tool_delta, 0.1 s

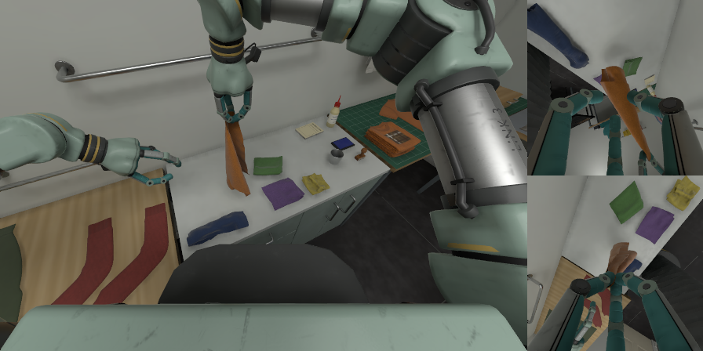R -79 263 404, -9 98 19, 43 21 -88, 0, tips 0 -8 148, 5 4 148, -5 5 148. L -266 382 332, 58 74 35, -50 -2 87, 40, tips 0 28 147, 24 -14 147, -24 -14 146. Base. Head 0 52. Camera 1094, 0 79 62, 100 0 0

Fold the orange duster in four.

R501495501502508494520t500521487i478487482m524484481 L500500500500500500499t500500500i500500500m500500500 B500500500
